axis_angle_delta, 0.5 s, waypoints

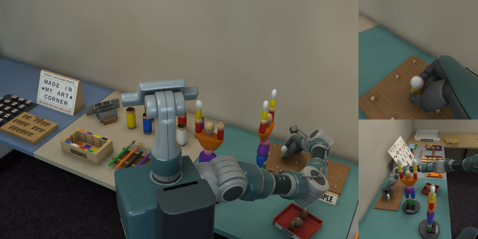R 479 -635 35, 22 44 -87, 89 -46 -1, 6, tips 15 32 124, 15 62 126, 6 44 73, -10 41 65, -21 39 58. Base. Camera -730 219 1187, 78 -26 -57, -32 -95 -1

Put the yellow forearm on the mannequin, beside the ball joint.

position: 0.0 0.0 1.6; gripper: 0.0; thumb: 0.1 0.7 -0.2; index: 0.1 -0.8 -0.2; middle: 0.0 0.0 -0.6; ring: 0.0 0.0 -0.6; little: 0.1 0.0 -0.4
base: 0.0 0.0 0.0
